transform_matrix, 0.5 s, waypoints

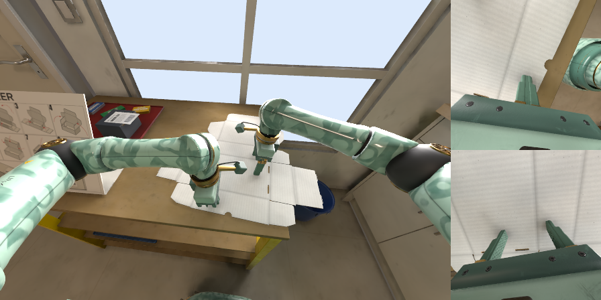R 561 -63 816, 0 10 -100, 100 3 0, 80. L 400 62 816, 0 -13 -99, -100 -2 1, 0. Base. Camera 199 10 1251, 68 8 -72, 11 -99 0
right matrix: -0.032 0.999 -0.003 0.561 0.995 0.032 0.096 -0.063 0.096 0.000 -0.995 0.816; gripper: 0.080
left matrix: 0.025 -1.000 -0.003 0.400 -0.991 -0.024 -0.133 0.062 0.133 0.006 -0.991 0.816; gripper: 0.000
base: 0.000 0.000 0.000

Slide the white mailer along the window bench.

right matrix: -0.032 0.999 -0.005 0.563 0.993 0.032 0.109 -0.068 0.109 -0.001 -0.994 0.813
left matrix: 0.029 -1.000 -0.007 0.398 -0.990 -0.028 -0.138 0.051 0.138 0.011 -0.990 0.818
